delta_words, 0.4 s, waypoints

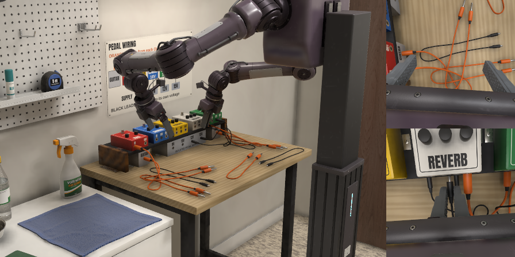R 53 642 2234, -25 95 21, 63 0 77, 10. L -112 557 1872, 37 88 29, 62 0 -78, 110. Base. Camera 741, 0 28 96, 100 -1 0

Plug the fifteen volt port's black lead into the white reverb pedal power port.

R left 8 up 2 away 8 tipaway 0 close 10 L right 0 B500500500
